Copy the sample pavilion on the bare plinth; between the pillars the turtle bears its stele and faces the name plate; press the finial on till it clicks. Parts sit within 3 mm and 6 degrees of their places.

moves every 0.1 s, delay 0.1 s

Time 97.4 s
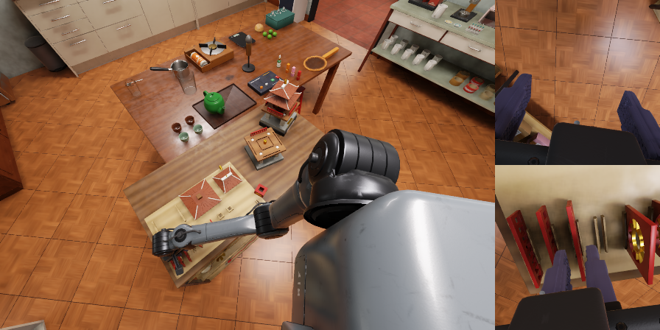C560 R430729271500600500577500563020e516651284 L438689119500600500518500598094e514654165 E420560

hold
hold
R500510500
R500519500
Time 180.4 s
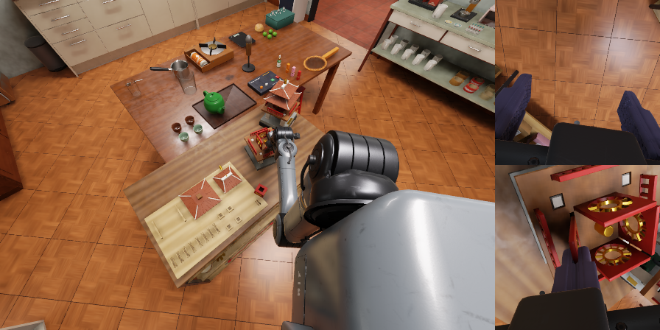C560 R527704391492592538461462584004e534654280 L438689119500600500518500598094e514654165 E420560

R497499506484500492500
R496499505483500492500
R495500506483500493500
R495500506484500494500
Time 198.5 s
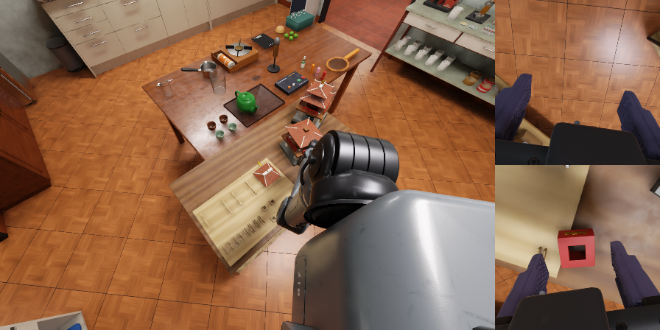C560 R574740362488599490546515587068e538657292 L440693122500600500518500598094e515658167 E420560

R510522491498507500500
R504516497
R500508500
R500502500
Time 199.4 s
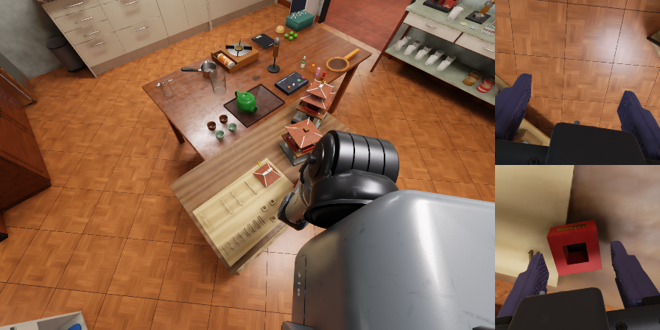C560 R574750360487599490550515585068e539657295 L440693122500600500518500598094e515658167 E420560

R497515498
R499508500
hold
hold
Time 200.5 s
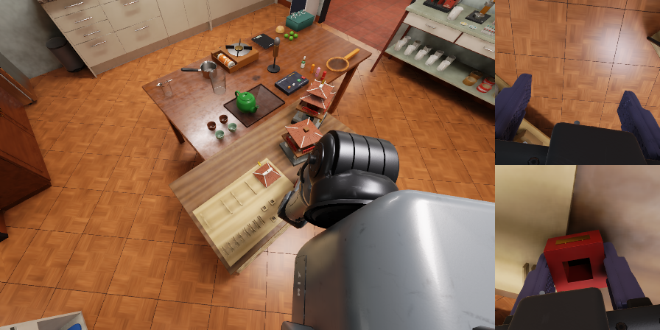C560 R574754359487599490550515585051e539657296 L440693122500600500518500598094e515658167 E420560

R500500500500500500490
R500500500500500500490
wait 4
R500487500
R500473501
R500461503
R500452506
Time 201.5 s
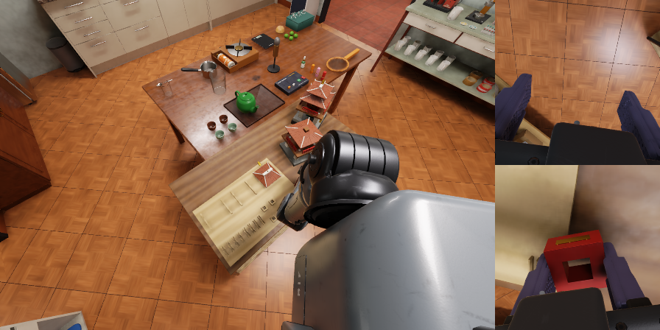C560 R574746360488599491550514585051e537657292 L440693122500600500518500598094e515658167 E420560

R501449510502503499500
R502450514504506497500
R503452519505509496500
R504453526506511496500
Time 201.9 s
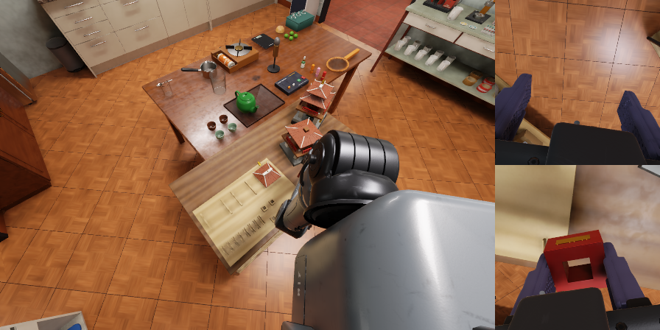C560 R574724365491599496556509583051e537658288 L440693122500600500518500598094e515658167 E420560

R504457532505513496500
R504462537504513497500e523499521
R505469543502512498500e525497531
R505476547501513498500
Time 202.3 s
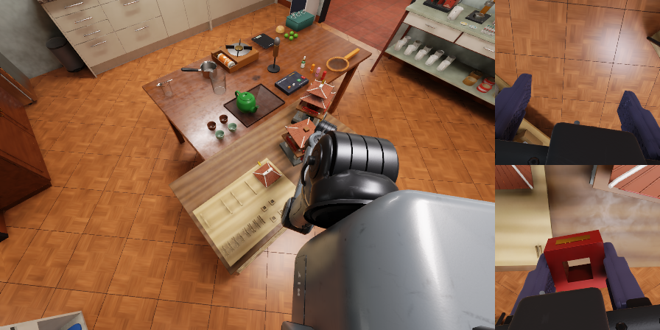C560 R576706380496600504571500571051e546657297 L440693122500600500518500598094e515658167 E420560

R505481549500513499500
R505484550499513499500
R504485551498513499500
R504487549498512499500
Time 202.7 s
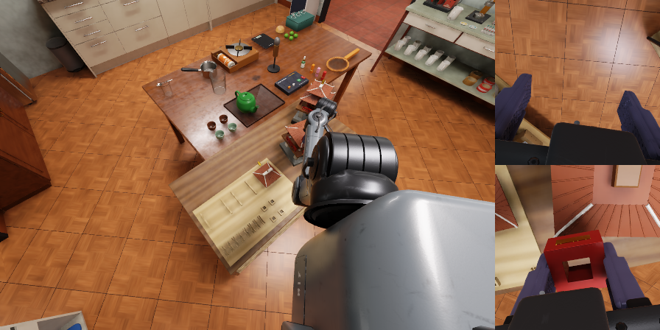C560 R578698402499600503583499555051e553651318 L440693122500600500518500598094e515658167 E420560

R504494541498510499500
R503502532499508499500
R502510518500505500500
R501513506
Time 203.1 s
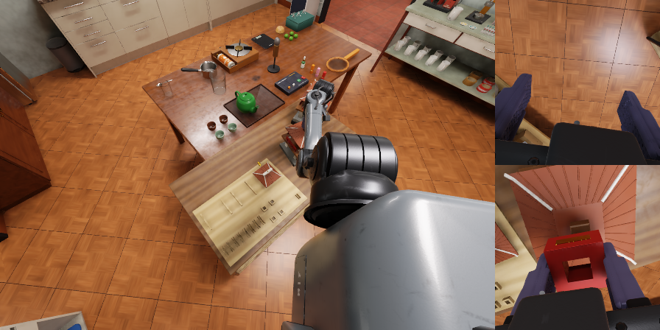C560 R580696419500600500591500542051e554643333 L440693122500600500518500598094e515658167 E420560

R500509500
R499503499
hold
hold
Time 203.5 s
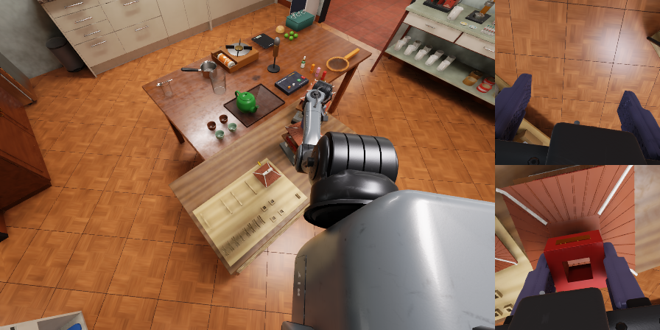C560 R580699419500600500591500542051e554643334 L440693122500600500518500598094e515658168 E420560

R500506500
R500511500500499500500
R500509500
R500505500
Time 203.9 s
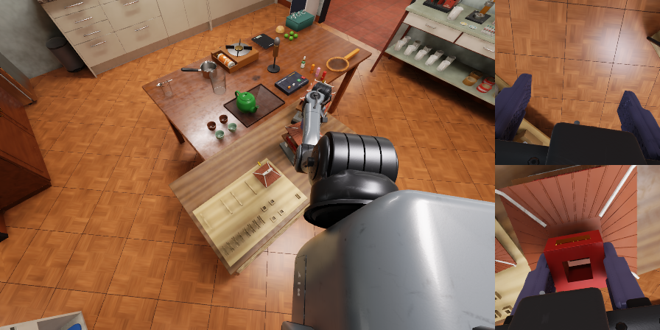C560 R580703419500600500590500543051e553643334 L440693122500600500518500598094e515658167 E420560

R500504500
R500503500
R500502500
hold
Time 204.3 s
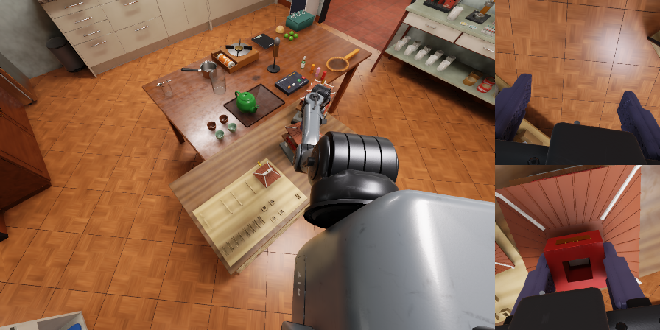C560 R580704419500600500590500543051e553643334 L440693122500600500518500598094e515658167 E420560

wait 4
R501500500
hold
hold
hold
R500502500
R500505500
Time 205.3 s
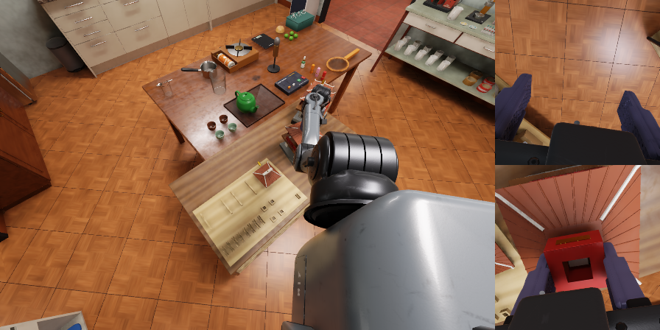C560 R580704419500600500590500543051e553643334 L440693122500600500518500598094e515658167 E420560

R500507500
R500506500
R500503500
hold
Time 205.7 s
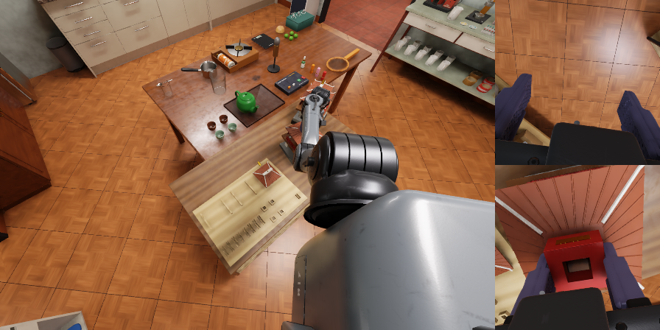C560 R580707419500600500590500543051e553643334 L440693122500600500518500598094e515658167 E420560

hold
R500500500500500500516
hold
hold
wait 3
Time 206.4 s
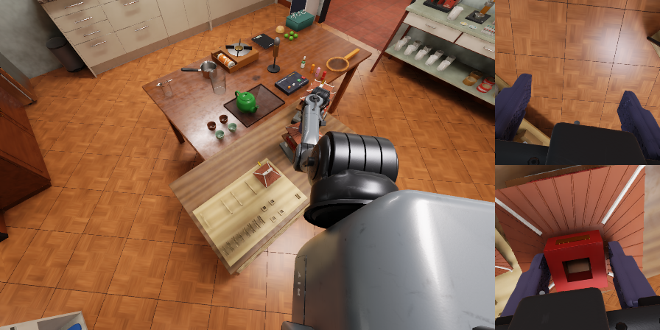C560 R580707419500600500590500543067e552643334 L440693122500600500518500598094e515658167 E420560

hold
hold
R500488499
R498476498
R494475495500497500500
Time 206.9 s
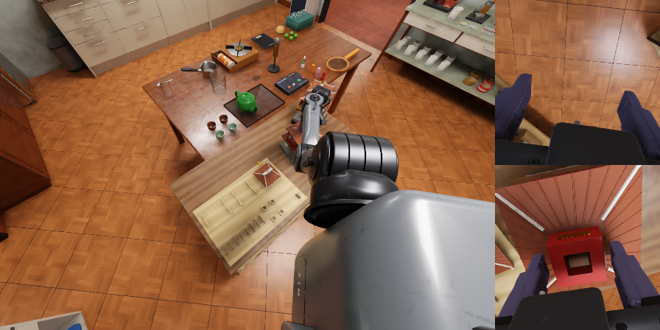C560 R580701419500600501590500543067e553643333 L440693122500600500518500598094e515658167 E420560

R489480490500494500500
R485487486500489500500
R482495484499484500500
R480501483499482500500
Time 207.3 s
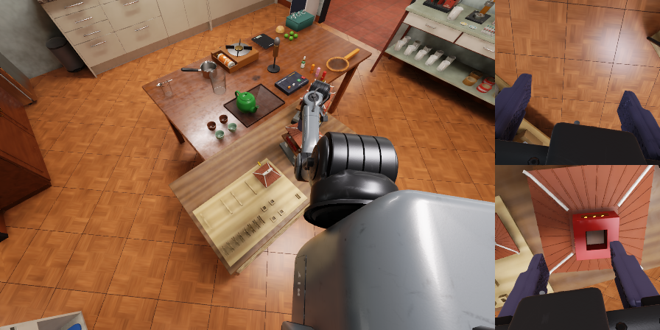C560 R573695413500600501582499557067e553648326 L440693122500600500518500598094e515658167 E420560

R480504483500482500500
R481506482500482500500
R481508483499482500500
R481510484499482500500
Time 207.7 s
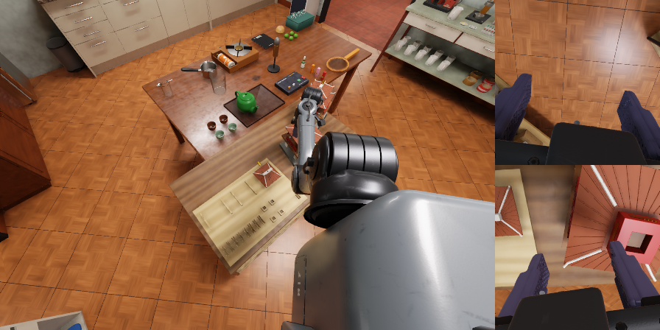C560 R565698405501600500563499578067e550652317 L440693122500600500518500598094e515658167 E420560

R481510484500482501500
R482510483500482501500
R482510484500482500500
R481511484500481500500
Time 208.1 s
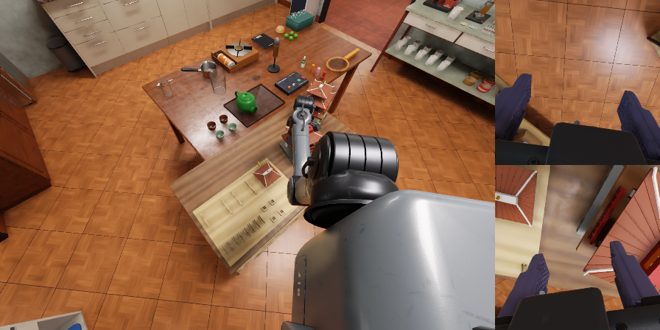C560 R556702398500600500539500592067e546655308 L440693122500600500518500598094e515658167 E420560

R481511484500481500500
R482511484500482500500
R482511484500482500500
R482512484499482500500
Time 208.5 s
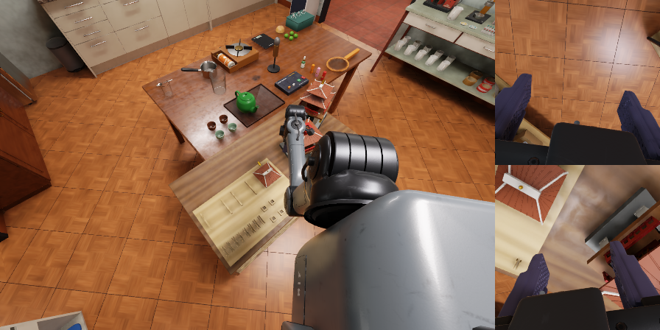C560 R547708390500600500507500600067e543657300 L440693122500600500518500598094e515658167 E420560

R482512485500482500500
R483513485500482500500
R483515484499482500500
R484515486500482500500
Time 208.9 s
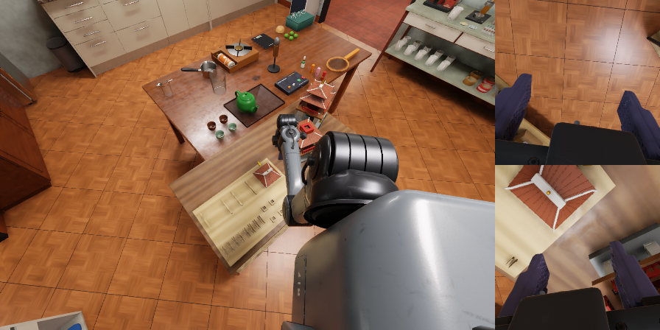C560 R540713384501600500482500598067e542657294 L440693122500600500518500598094e515658167 E420560

R485516487500482501500
R486518488500482501500
R486520488500482500500
R488522489500482500500
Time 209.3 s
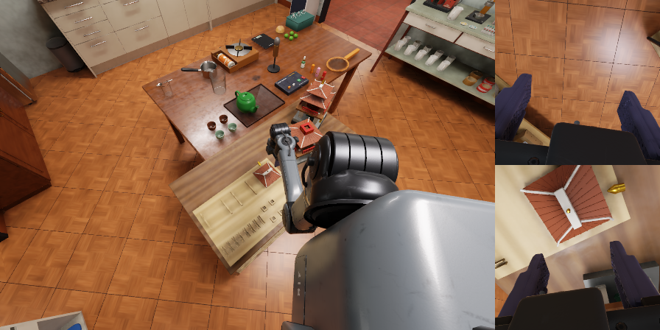C560 R534721379500600500455500589067e542658289 L440693122500600500518500598094e515658167 E420560

R491523491500483500500
R494524494500487500500
R496524497500492500500e501500501
R497521498e499500502
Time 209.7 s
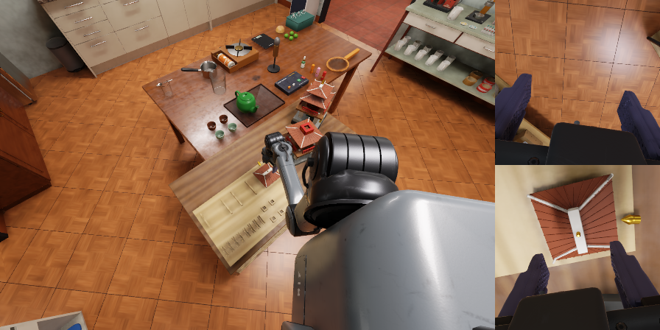C560 R531732376501600500438501578067e544658289 L440693122500600500518500598094e515658167 E420560

R498516499
R500509500
hold
hold
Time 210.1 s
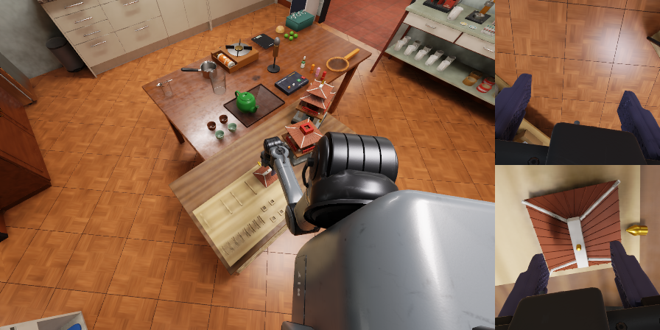C560 R530736375501600500438501578067e544658289 L440693122500600500518500598094e515658167 E420560

hold
R500510500500499500463
R498520500
R498520500
R499515500
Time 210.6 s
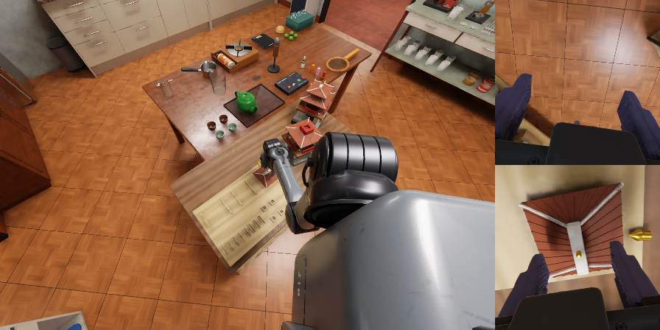C560 R530742375501600500437501578067e545658292 L440693122500600500518500598094e515658167 E420560

R500508500
hold
hold
hold
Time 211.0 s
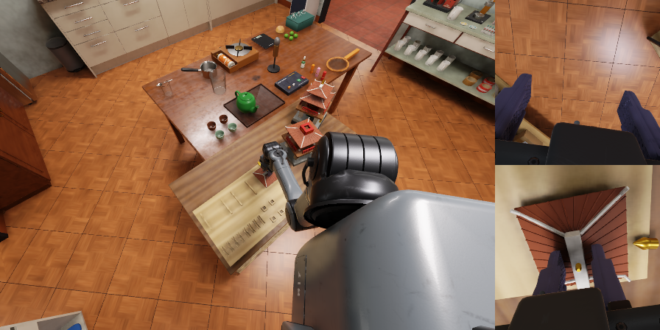C560 R529745375501600500437501578030e545657293 L440693122500600500518500598094e515658167 E420560

hold
hold
R500500500500500500470
hold
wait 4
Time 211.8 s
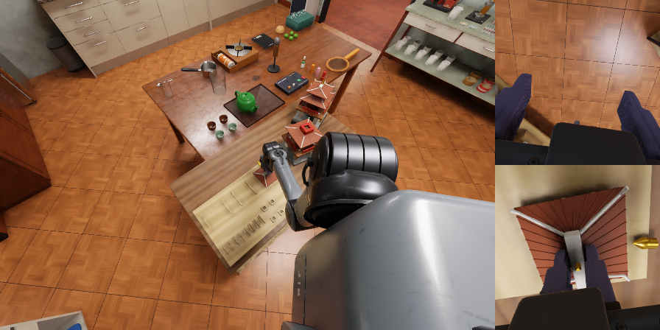C560 R529745375501600500437501578013e545657292 L440693122500600500518500598094e515658167 E420560

hold
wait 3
R500486500
R500471502
R499461509
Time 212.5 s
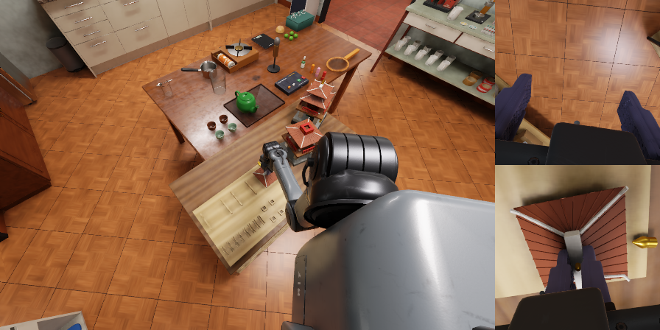C560 R529740375501600500437500578013e545658290 L440693122500600500518500598094e515658167 E420560

R498456517501501500500
R497461523503506500500
R497471526505511500500
R497477527506515500500
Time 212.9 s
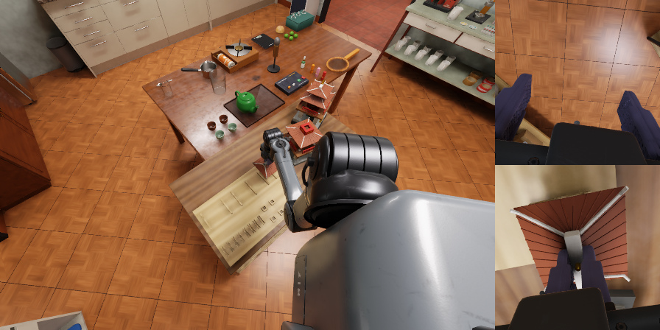C560 R529723383501600503442498582013e543657294 L440693122500600500518500598094e515658167 E420560

R497478529507517501500
R498480531506518501500
R498481531505518501500
R499482532504518502500
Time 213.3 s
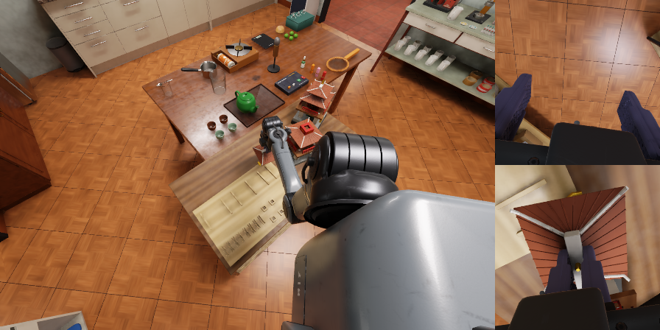C560 R528714396502599512466489593013e543656302 L440693122500600500518500598094e515658167 E420560

R500483532504518503500
R502482533503519503500
R505483532502519503500
R509483531502518503500
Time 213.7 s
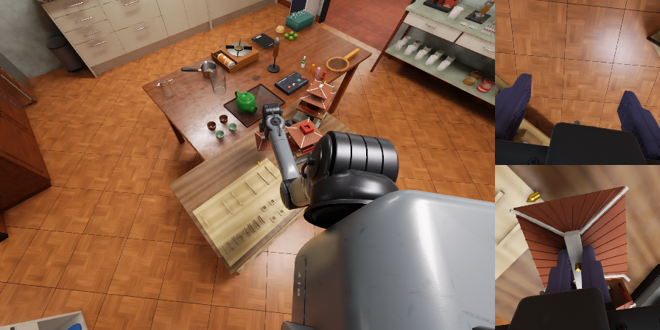C560 R528707411502599516494484599013e541653314 L440693122500600500518500598094e515658167 E420560

R513483529501518503500
R517483526500519503500
R522483522499519503500
R528484515499518503500
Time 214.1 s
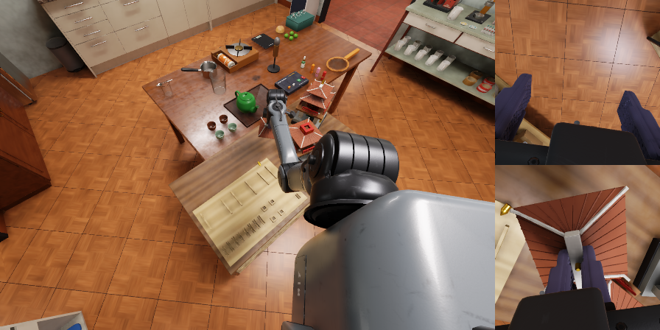C560 R535699423502599517524483596013e540649325 L440693122500600500518500598094e515658168 E420560

R531485510499518503500
R532487504498518502500
R533487500497518502500
R534488497496519503500
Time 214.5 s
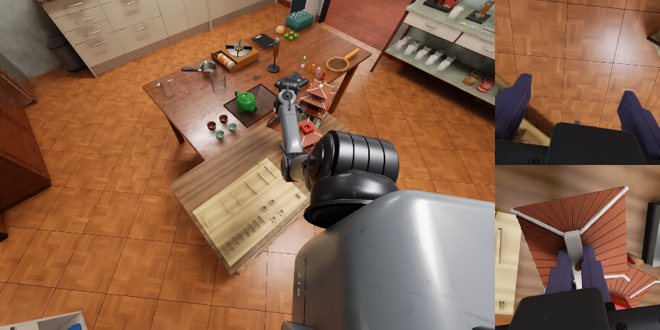C560 R548693427502599514550487586013e544646330 L440693122500600500518500598094e515658167 E420560

R534488495496519503500
R533490493496518502500
R533491492496518501500
R533492491496518501500
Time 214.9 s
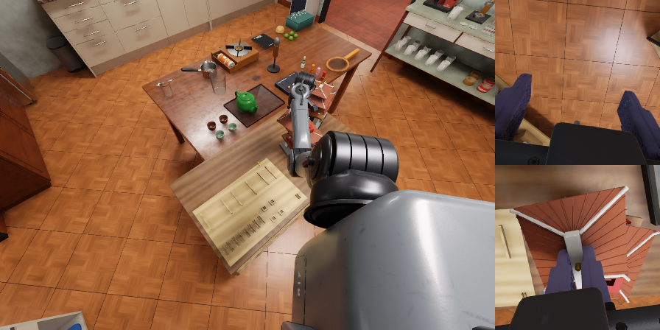C560 R563688424500600507573495568013e550644332 L440693122500600500518500598094e515658167 E420560

R533494491496518501500
R530498491496516501500
R525502492497514500500
R515508495498508500500
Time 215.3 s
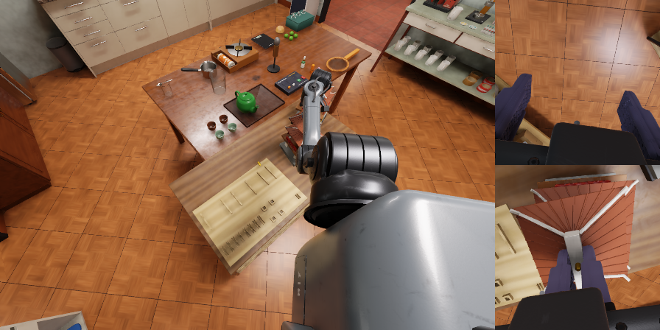C560 R577686420500600502588499547013e556643333 L440693122500600500518500598094e515658168 E420560

R506512498
R502508500500500500500
hold
R500500500
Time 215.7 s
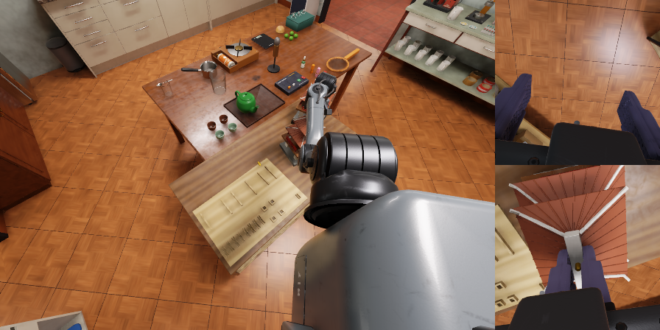C560 R580690419500600500590500543013e556643333 L440693122500600500518500598094e515658167 E420560

hold
hold
hold
R499503501
R499506501
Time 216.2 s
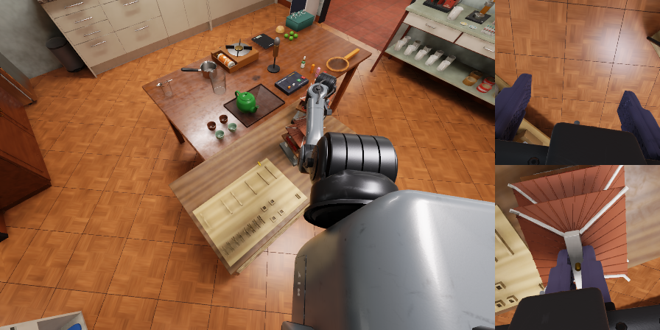C560 R580691419500600500590500543013e556643333 L440693122500600500518500598094e515658167 E420560

R500506500
R500505500
R500504500
R500503500
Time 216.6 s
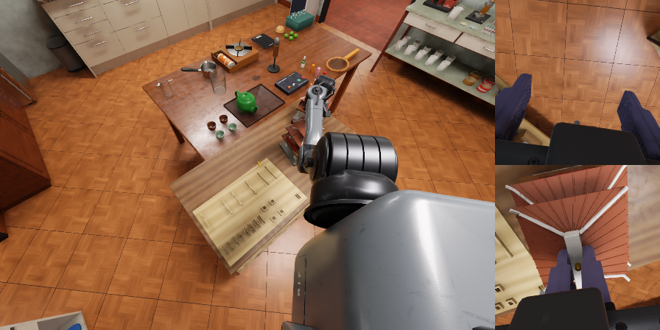C560 R580693419500600500590500543013e555643333 L440693122500600500518500598094e515658167 E420560

hold
hold
hold
R500502500
R500504500
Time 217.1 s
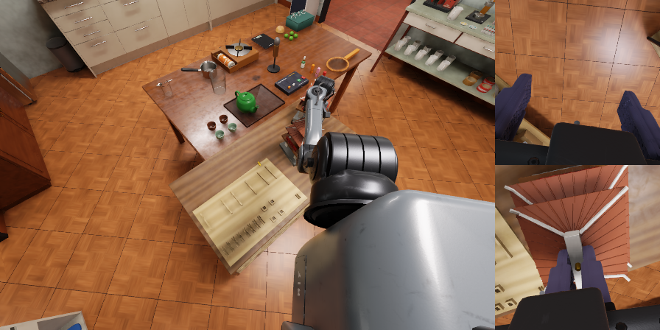C560 R580694419500600500590500543013e555643333 L440693122500600500518500598094e515658167 E420560

hold
hold
R500501500500500500516
hold
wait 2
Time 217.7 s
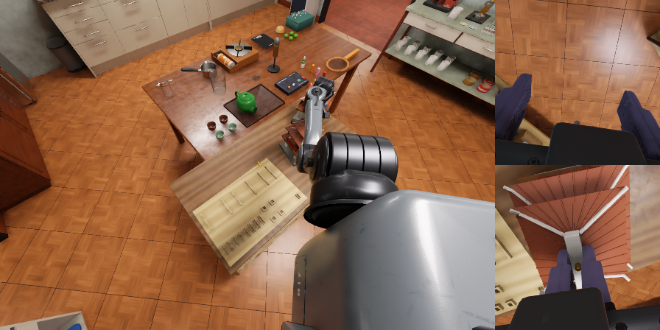C560 R580695419500600500590500543013e555643334 L440693122500600500518500598094e515658167 E420560

hold
hold
hold
hold
R500487500
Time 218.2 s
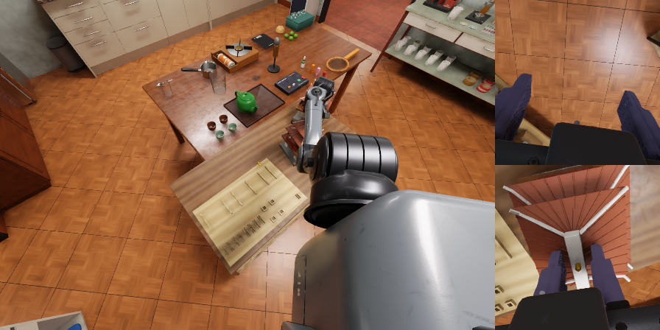C560 R580694419500600500590500543029e555643334 L440693122500600500518500598094e515658167 E420560

R499475500
R494475501501500500500
R485483501503500500500
R471496501507501500500e490509490
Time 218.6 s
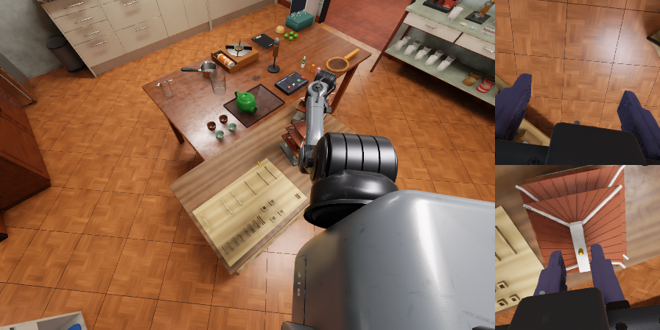C560 R577685419500600503590499543029e556643332 L440693122500600500518500598094e515658167 E420560

R459508501510501500500
R453518499510500500500
R452524496508500500500
R453526491506501501500
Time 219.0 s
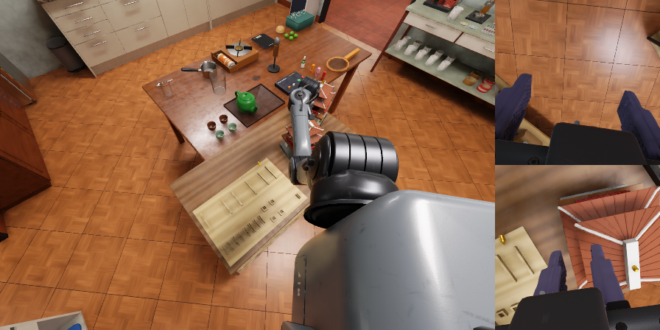C560 R557692419500599517591493541029e546649324 L440693122500600500518500598094e515658167 E420560

R455526487504501501500
R458528481
R461530477500500501500
R464532474499501501500
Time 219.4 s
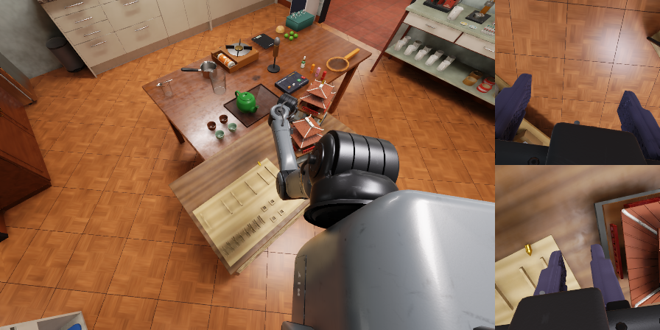C560 R538704411499598520591492540029e536654313 L440693122500600500518500598094e515658167 E420560

R468535472497501501500
R472538472496500501500
R476541473495500501500
R480545476494501502500e477497493
